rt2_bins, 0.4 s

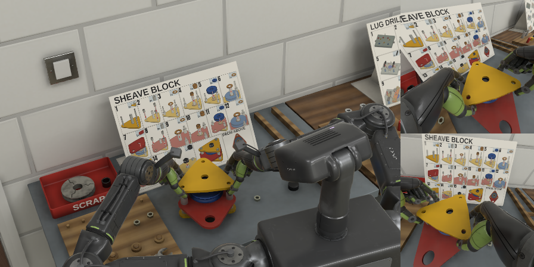R 414 108 97, 5 52 -85, 100 -10 0, 38, tips 15 8 124, 13 78 126, 6 43 68, -10 41 61, -21 40 55. L 436 230 99, -9 -50 -86, -98 19 -1, 37, tips 13 -12 124, 14 -84 125, 6 -45 63, -10 -43 56, -22 -42 51. Base. Camera -752 471 1178, 78 -19 -60, -28 -96 -5

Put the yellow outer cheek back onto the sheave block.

0 129 127 122 128 127 134 192 128 126 128 128 129 128 128 128 130 128 128 129 128 128 129 126 127 122 128 128 135 195 128 128 128 128 128 128 128 128 128 128 128 128 128 128 128 128 128 128
